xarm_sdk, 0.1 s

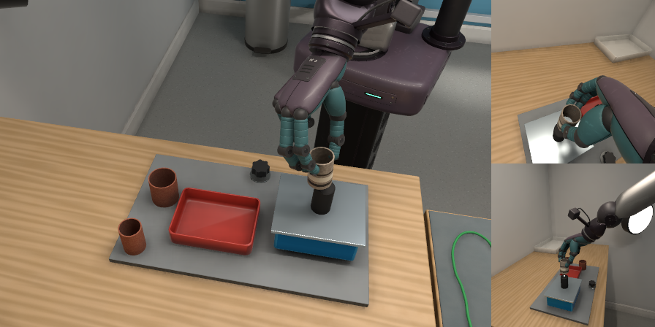R 478 107 175, 16 38 -91, 92 -39 1, 28, tips 15 25 124, 24 69 125, 6 69 125, -10 43 56, -22 42 51. Camera 900 236 609, -60 -35 -72, -52 85 2
arm.set_servo_cartesian([478.1, 106.9, 174.5, 179.6, -24.4, 67.4])
arm.set_gripper_position(252)
arm.move_thumb(14.7, 25.4, 123.9)
arm.move_index(23.9, 68.8, 124.6)
arm.move_middle(6.0, 68.8, 125.0)
arm.move_ring(-10.1, 43.2, 55.9)
arm.move_little(-21.8, 41.9, 51.1)

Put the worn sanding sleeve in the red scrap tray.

arm.set_servo_cartesian([503.0, 63.9, 166.6, 179.6, -24.3, 61.4])
arm.set_gripper_position(122)
arm.move_thumb(15.4, 35.6, 121.6)
arm.move_index(23.4, 65.2, 123.9)
arm.move_middle(5.9, 63.8, 123.6)
arm.move_ring(-10.2, 43.5, 55.6)
arm.move_little(-21.1, 41.1, 52.0)
